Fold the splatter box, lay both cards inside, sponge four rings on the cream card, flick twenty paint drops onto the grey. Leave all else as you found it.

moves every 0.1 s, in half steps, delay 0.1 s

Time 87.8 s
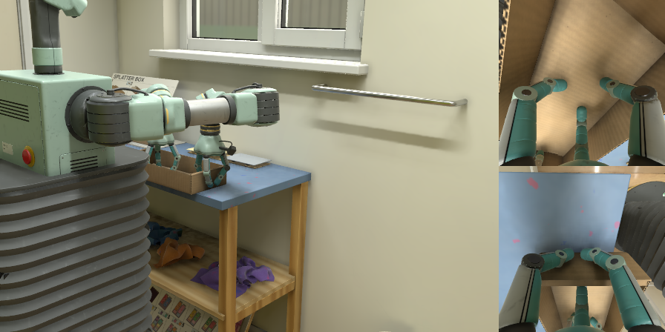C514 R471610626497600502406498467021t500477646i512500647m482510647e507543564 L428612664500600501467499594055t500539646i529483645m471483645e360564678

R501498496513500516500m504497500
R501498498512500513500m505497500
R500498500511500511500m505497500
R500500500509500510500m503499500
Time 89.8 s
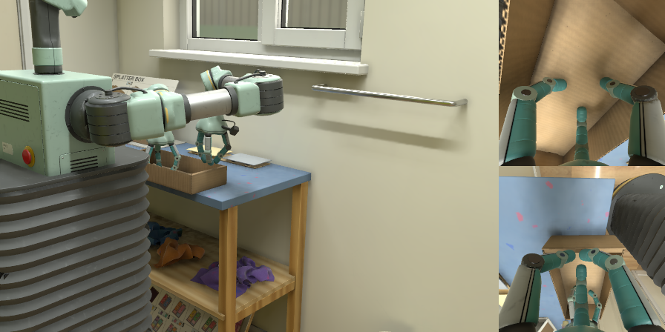C514 R471593627493600506406496466021t500478644i513500645m483509646e508533562 L428612664500600501467499594057t500539646i530483645m470482645e360564678

R490528515493500491500t500498501
R496538505
R500536500i501502500
R501526498
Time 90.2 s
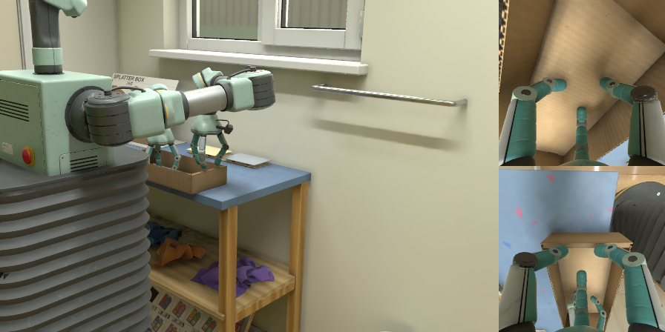C514 R469596630500600500406500467047t500468646i527515646m473515646e504533569 L428612664500600501467499594057t500539646i530483645m470482645e360564678

R499520497498500499500i500500501m501500500
Rt500503500i495498500m505498499
Rt500507499i490495498m510495497
R501518496t500511497i486492496m514492495
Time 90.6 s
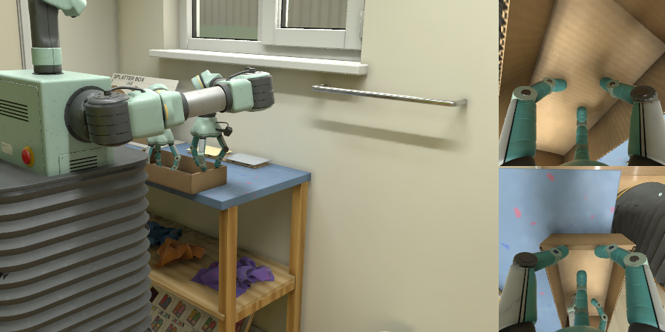C514 R469597630501600500406501467046t500469646i527515645m474515646e503533570 L428612664501600501467499595057t500539646i530483645m469482645e360564678

Rt500510497i487493496m510494496
Rt500505499i497498499m502499499
Rt500494503i512507504m488507504
R491506494t500489504i515508505m485509505 L499510497497500501500m495498501
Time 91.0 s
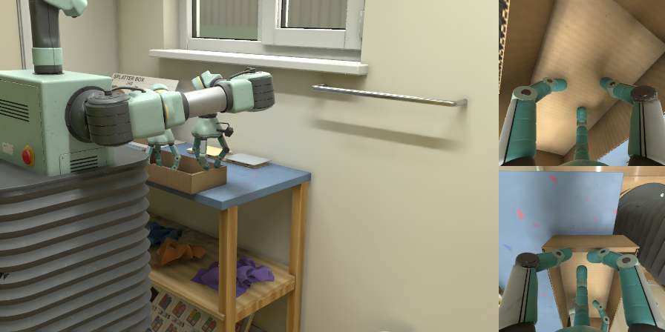C514 R470598631502600501406502467024t500474644i515509642m486508642e503534569 L428612664500600501467499594057t500539646i530483645m470482645e360564678

R493494495t500488504 L506494500497498501500t500502500i506496501m495497501
R497474497t500489503i511507503 L521488502497496501500t500503500i507496501m494497501
R501452498t500490502i509506502 L539488500t500504500i506496501m494497501
R499436497t500497501i504503501 L552490494i503498501m496498501e550486492
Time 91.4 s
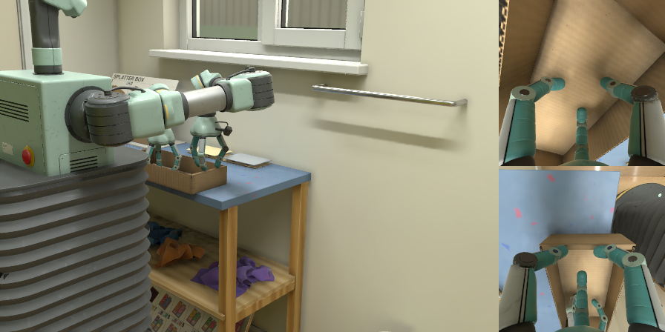C514 R469597630501600500406501467051t500465647i528515646m472517647e503533569 L429612664500600500466500594063t500541646i534480646m466480646e361563678

R498438495t500503499i499500500 L556492488
R498454495t500505499 L557494497
L554498515
L552498538500502500500
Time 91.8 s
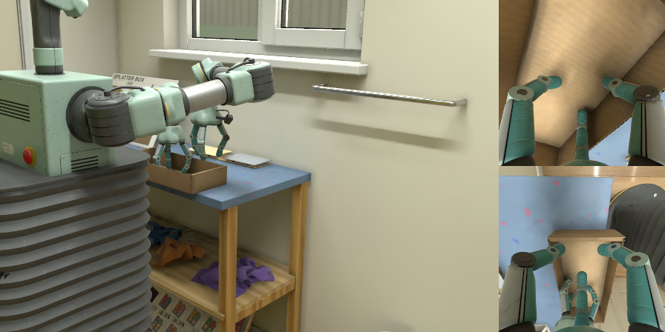C514 R469588630500600500406500467054t500464647i531518647m471517647e503527569 L438611664500600500466500594070t500543646i537478647m463479647e370561676

L551498550
L551500556
L552504559503502499500
L539494543
